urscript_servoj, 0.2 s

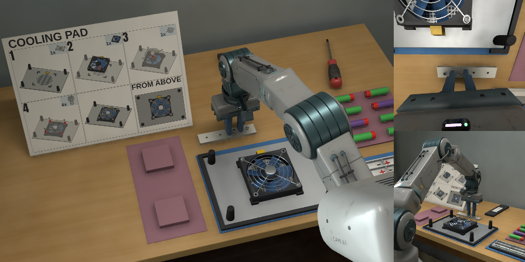R joints -38 55 -13 66 12 60 1, 621 334 23, 1 0 -100, -39 92 -1, 20. Torso joints 453. Base. Camera -353 355 1181, 64 5 -77, 7 -100 -1
servoj([-0.6600, 0.9603, -0.2305, 1.1553, 0.2090, 1.0428, 0.0173])
rq_move(208)
set_torso([0.453])
set_base([0.000, 0.000, 0.0000])

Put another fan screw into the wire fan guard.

servoj([-0.6601, 0.9612, -0.2305, 1.1541, 0.2090, 1.0433, 0.0176])
rq_move(254)
set_base([0.000, 0.000, -0.0001])
